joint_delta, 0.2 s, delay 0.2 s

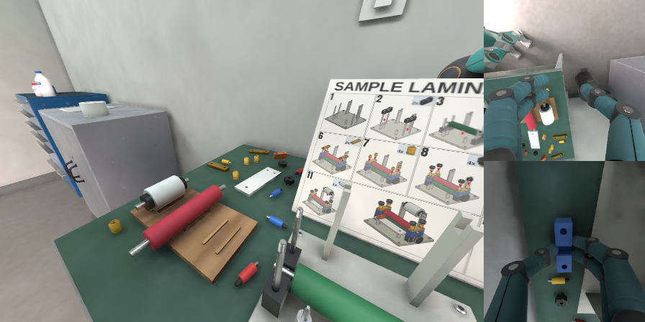R joints 94 59 -122 56 128 -58 -149, 559 -435 43, 0 0 -100, -87 49 0, 18, tips 0 -17 146, 12 18 147, -12 17 147. L joints 76 97 -61 113 -77 88 81, 385 388 224, 0 0 -100, 71 71 0, 44, tips 0 31 145, 12 -31 147, -12 -30 146. Torso joints 481. Base. Head 0 26. Camera 200 0 267, 90 0 -44, 0 -100 0

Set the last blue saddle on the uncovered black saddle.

R504502500504499498502482t500519491i500484494m500485494 L500500500500500500500501t500500500i500500499m500500500 B500500500 E500500
